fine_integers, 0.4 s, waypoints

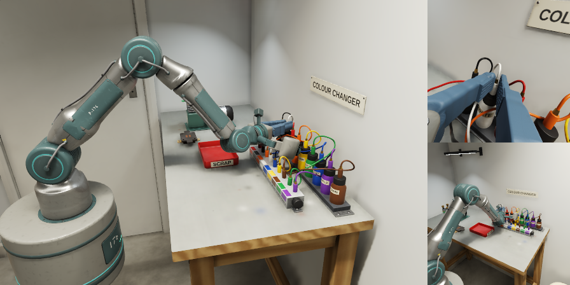R 768 261 117, 78 63 -3, 63 -78 1, 8. Base. Camera 577 -801 506, -7 92 -39, 100 6 -4
76789,26080,11716,-18570,-6606,-18112,828,0,0,0

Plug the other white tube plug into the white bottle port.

76707,26075,11747,-18542,-6618,-18152,1842,-7,-16,-1
